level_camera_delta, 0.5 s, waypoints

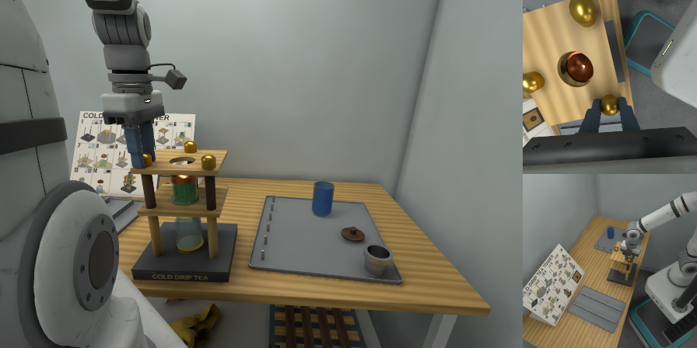R -222 160 482, 0 100 0, -17 0 -98, 27. Base. Camera 414, 1 37 93, 100 -2 0

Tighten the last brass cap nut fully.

R500500500501614500473 B500500500
